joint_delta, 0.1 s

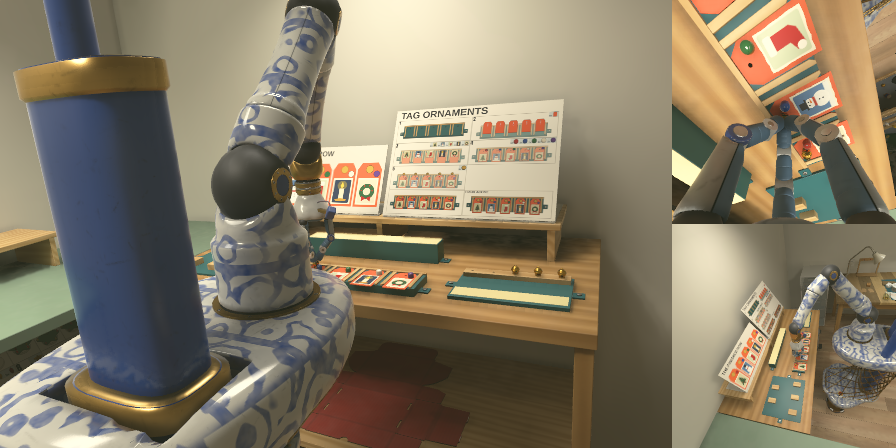R joints 3 38 30 112 -30 38 -74, 462 156 901, 0 0 -100, -50 86 0, 1, tips 0 -8 147, 7 4 147, -8 5 147. Torso joints 585. Base. Camera -490 -428 1248, 85 47 -24, 46 -88 -9

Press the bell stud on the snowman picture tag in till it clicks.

R495509494499494492505499t500504500i496498499m503498500 B500500500
